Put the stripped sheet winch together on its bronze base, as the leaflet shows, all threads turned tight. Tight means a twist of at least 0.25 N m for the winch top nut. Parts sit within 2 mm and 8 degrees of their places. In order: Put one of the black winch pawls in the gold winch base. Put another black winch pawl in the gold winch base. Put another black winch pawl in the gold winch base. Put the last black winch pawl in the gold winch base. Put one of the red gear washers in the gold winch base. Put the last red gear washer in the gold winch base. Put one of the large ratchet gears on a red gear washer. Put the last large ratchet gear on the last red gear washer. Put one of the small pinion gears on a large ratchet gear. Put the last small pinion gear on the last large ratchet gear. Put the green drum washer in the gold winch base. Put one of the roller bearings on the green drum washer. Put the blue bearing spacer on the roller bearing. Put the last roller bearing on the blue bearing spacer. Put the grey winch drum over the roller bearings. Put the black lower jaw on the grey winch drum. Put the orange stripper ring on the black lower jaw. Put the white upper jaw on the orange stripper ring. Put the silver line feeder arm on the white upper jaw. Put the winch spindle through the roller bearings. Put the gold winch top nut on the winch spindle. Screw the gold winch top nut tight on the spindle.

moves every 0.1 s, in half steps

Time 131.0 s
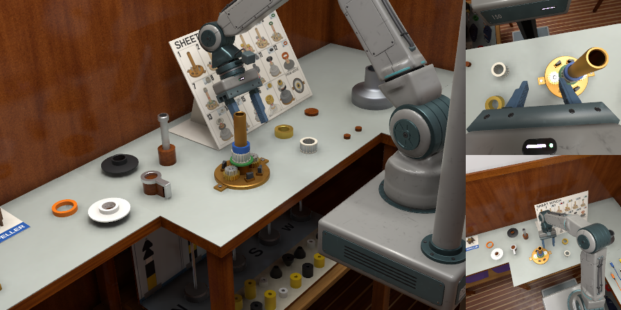C529 R506676602536585461427500431060e553578594

R602512536500496500500
R604512535
R601516533501496498503
R586522527
R566528521
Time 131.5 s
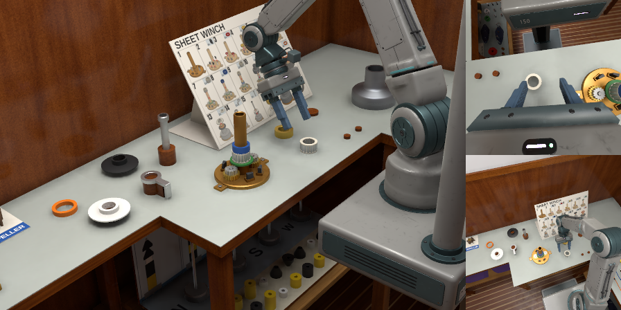C529 R534681611537585462429500429063e564573594

R540534513500498500500
R520534506e504510519
R506520502e501508516
hold
hold
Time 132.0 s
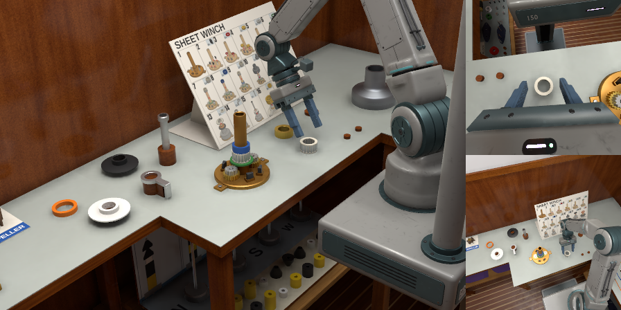C529 R540687613538585463430500429063e566575597

hold
hold
R500500500
R500508500
R501524503
R501534503
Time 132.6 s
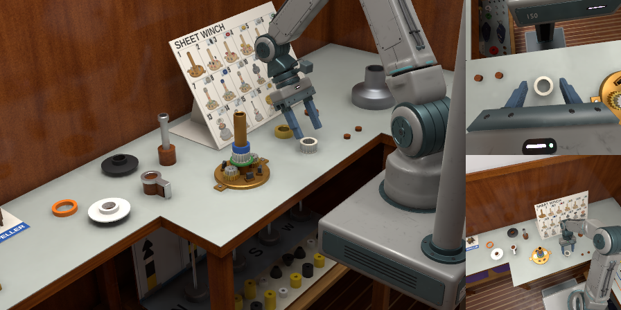C529 R540689613538585463430500429063e565576598

R499534502
R500526500
R500520500
R500512500
R500506500
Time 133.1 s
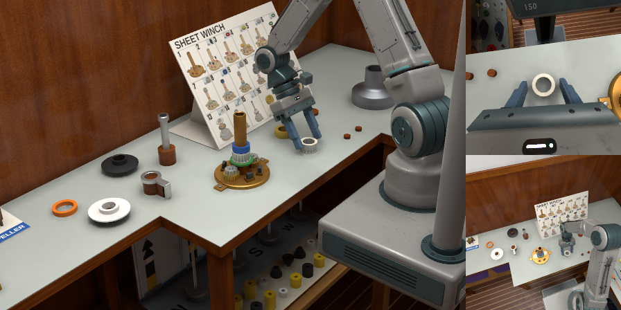C529 R540695614538585463430500429063e563579602

hold
hold
R500500500500500500474
hold
hold
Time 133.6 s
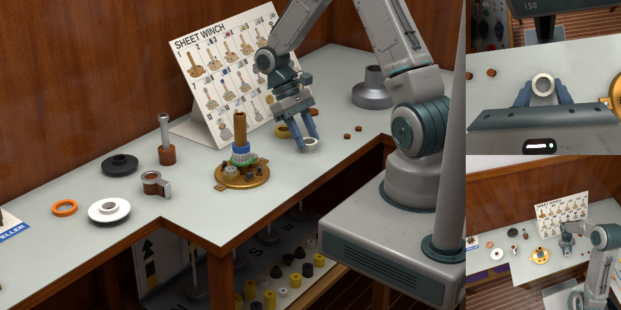C529 R540696614538585463430500429043e563579602

hold
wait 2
R497476498500500500490
R490450493
R474430482
R456424472
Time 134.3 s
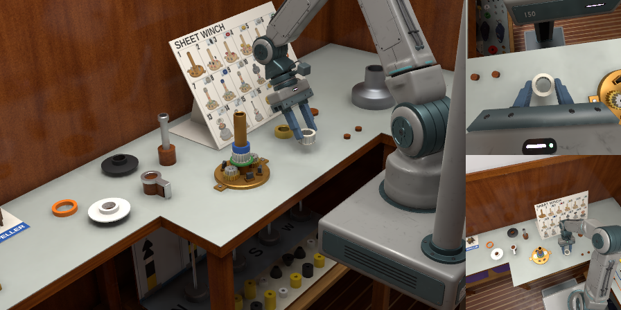C529 R537687612538585463430500429043e564575597

R444422464
R439424458
R436426456
R433428457
R433432457
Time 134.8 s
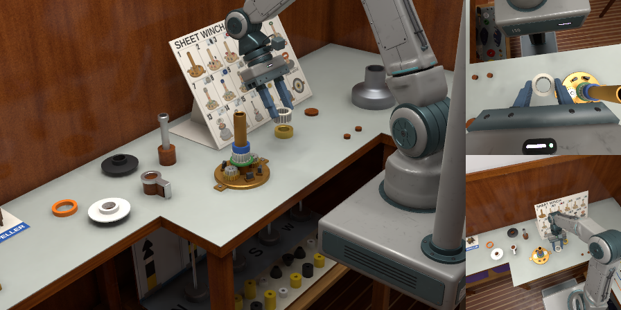C529 R521667601538585463430500429043e563570586

R431434455
R431442455
R432450454
R437464457
R445480463
